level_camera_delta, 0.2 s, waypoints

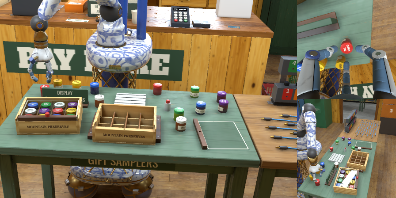R -448 668 1579, 0 100 0, -74 0 68, 53, tips 0 -34 147, 30 17 147, -30 17 147. Base. Camera 760, 2 43 90, 100 -4 0

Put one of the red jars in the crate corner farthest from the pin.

R499500500500500500501t500500500i500500500m500500500 B500500500
